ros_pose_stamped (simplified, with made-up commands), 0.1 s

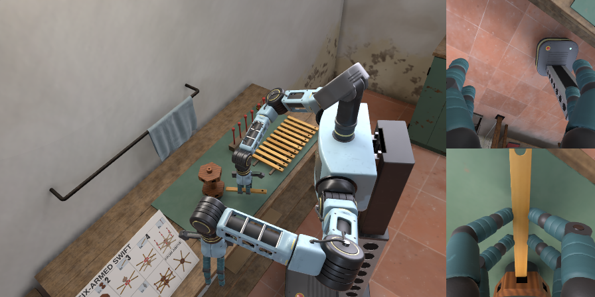R 416 -114 69, 0 0 -100, 0 100 0, 12, tips 19 -14 130, 19 14 131, -19 14 131, -19 -14 131. L 390 419 482, 0 0 -100, 0 -100 0, 112, tips 19 66 131, 19 -66 131, -19 -66 131, -19 66 131. Base. Camera 199 839 1404, 20 -65 -73, -98 -17 -11
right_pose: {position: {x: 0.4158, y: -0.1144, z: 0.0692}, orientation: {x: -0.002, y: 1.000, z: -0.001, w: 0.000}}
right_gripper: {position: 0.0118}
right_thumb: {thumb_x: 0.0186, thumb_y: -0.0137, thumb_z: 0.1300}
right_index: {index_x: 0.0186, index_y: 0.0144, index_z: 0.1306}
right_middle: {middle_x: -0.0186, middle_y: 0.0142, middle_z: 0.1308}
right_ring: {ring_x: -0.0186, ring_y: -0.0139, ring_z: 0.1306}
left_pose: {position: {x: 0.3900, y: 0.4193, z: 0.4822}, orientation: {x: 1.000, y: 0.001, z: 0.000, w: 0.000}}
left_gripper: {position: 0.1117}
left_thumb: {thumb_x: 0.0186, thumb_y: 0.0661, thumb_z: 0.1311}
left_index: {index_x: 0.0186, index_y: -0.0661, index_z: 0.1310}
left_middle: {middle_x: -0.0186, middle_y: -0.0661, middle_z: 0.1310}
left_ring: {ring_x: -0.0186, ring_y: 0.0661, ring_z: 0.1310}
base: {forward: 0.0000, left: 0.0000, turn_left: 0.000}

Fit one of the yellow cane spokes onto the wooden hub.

right_pose: {position: {x: 0.4190, y: -0.1141, z: 0.0688}, orientation: {x: -0.006, y: 1.000, z: 0.002, w: 0.002}}
right_gripper: {position: 0.0005}
right_thumb: {thumb_x: 0.0186, thumb_y: 0.0023, thumb_z: 0.1230}
right_index: {index_x: 0.0186, index_y: -0.0116, index_z: 0.1176}
right_middle: {middle_x: -0.0186, middle_y: -0.0118, middle_z: 0.1177}
right_ring: {ring_x: -0.0186, ring_y: 0.0111, ring_z: 0.1176}
left_pose: {position: {x: 0.3903, y: 0.4195, z: 0.4820}, orientation: {x: 1.000, y: 0.001, z: 0.000, w: 0.000}}
